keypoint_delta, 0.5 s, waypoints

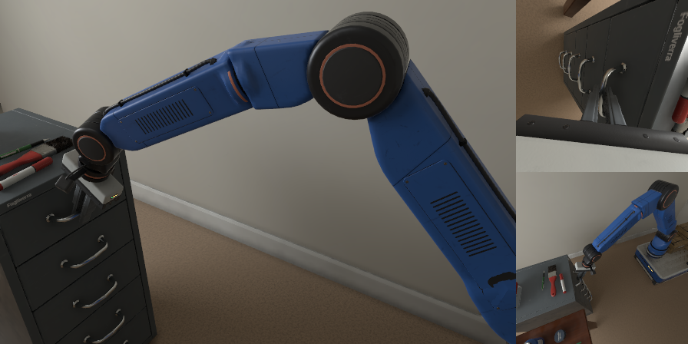R -407 584 806, -43 86 27, -72 -51 46, 12. Camera 631, 0 51 86, 100 0 0

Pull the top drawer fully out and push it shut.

R506490496511508493488491508
